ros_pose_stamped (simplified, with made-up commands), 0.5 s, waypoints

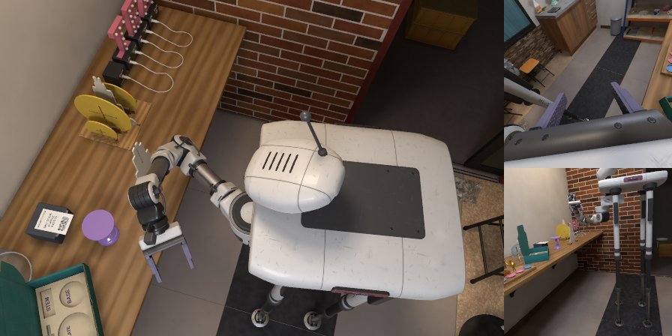R 434 179 1195, -42 71 -57, 87 49 -3, 82. Base. Camera 256 384 2317, 0 -43 -90, -99 -9 5
pose: {position: {x: 0.4337, y: 0.1791, z: 1.1947}, orientation: {x: -0.455, y: -0.759, z: -0.224, w: 0.408}}
gripper: {position: 0.0818}
base: {forward: 0.0000, left: 0.0000, turn_left: 0.000}

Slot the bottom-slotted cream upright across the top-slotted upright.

pose: {position: {x: 0.5213, y: 0.0090, z: 1.1706}, orientation: {x: -0.667, y: -0.600, z: -0.295, w: 0.330}}
gripper: {position: 0.0258}
base: {forward: -0.0001, left: -0.0001, turn_left: 0.000}
